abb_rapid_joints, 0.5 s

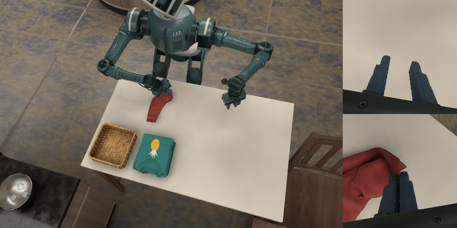R joints 72 20 -80 105 96 -77 44, 332 58 53, -29 39 -87, -54 69 49, 3. L joints 99 81 -86 104 -85 102 -121, 395 432 152, 0 0 -100, -57 82 0, 30. Torso joints 308. Base. Camera 1118 411 1407, -42 -20 -88, -28 96 -8
T_ROB_R: MoveAbsJ [72.4,20.0,-79.6,105.0,95.6,-77.0,43.7], vmax, fine, tool0;
T_ROB_R: g_MoveTo 3.4;
T_ROB_L: MoveAbsJ [99.1,80.6,-86.0,103.8,-85.4,102.2,-121.3], vmax, fine, tool0;
T_ROB_L: g_MoveTo 30.1;
Set_torso [308.1];
Set_base [0.0,0.0,0.0];

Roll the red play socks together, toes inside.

T_ROB_R: MoveAbsJ [63.5,25.6,-74.0,98.5,106.4,-75.4,25.3], vmax, fine, tool0;
T_ROB_R: g_MoveTo 3.7;
Set_base [0.0,0.1,0.0];
